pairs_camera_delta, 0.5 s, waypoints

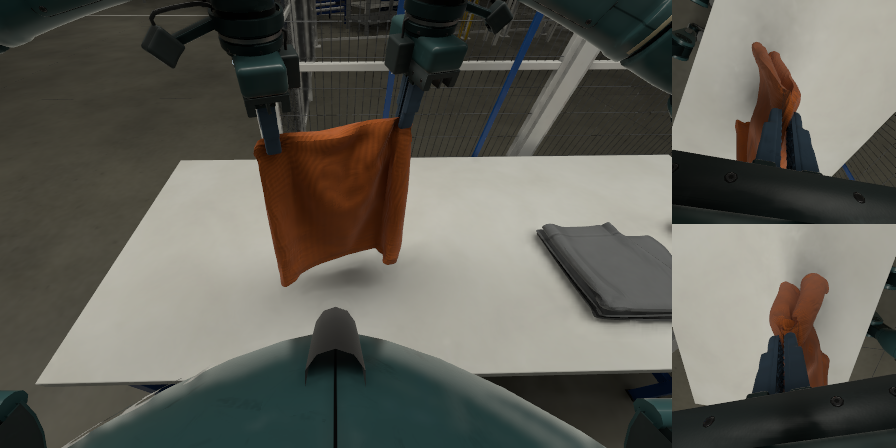R 109 -170 417, -3 58 81, 32 78 -54, 4. L -91 -117 370, -3 59 81, -32 -77 55, 7. Base. Head 0 48. Camera 1422, 0 -67 -74

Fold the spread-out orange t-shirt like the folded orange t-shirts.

R: position x=-2 y=+9 z=-9 rotation rx=+2.8 ry=+6.1 rz=+7.8 grip=-4 | L: position x=-11 y=-17 z=+15 rotation rx=+3.4 ry=+6.0 rz=+7.7 grip=-3 | base forward=+0 left=+0 turn_left=+0.0 | head pan=-0.1 tilt=+0.0
